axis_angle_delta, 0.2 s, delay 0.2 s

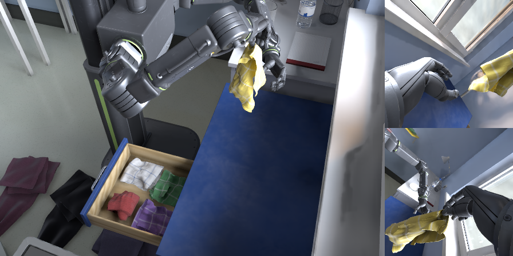R 484 -206 616, 18 31 -93, 14 93 34, 0, tips 14 37 105, 18 47 106, 4 42 107, -11 38 102, -23 40 92. L 522 -75 373, -31 -95 -7, -95 31 0, 34, tips 13 -16 104, 18 -63 105, 3 -63 105, -10 -64 102, -23 -65 92. Base. Camera 606 -992 1217, -23 60 -77, 95 32 -3

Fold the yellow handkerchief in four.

right position: 0.0 0.0 0.0; thumb: 0.2 2.4 -1.1; index: -0.1 -1.3 -0.5; middle: 0.1 -0.9 -0.5; ring: 0.0 0.0 0.0; little: 0.1 0.0 0.0
left position: -0.1 -4.0 -0.7; rotation: -0.92 0.26 0.30 6.9; gripper: 4.4; thumb: 0.0 0.5 0.0; index: 0.0 -0.5 0.0; middle: 0.0 -0.5 0.0; ring: 0.0 -0.5 0.0; little: 0.0 -0.5 0.0
base: 0.0 0.0 0.0
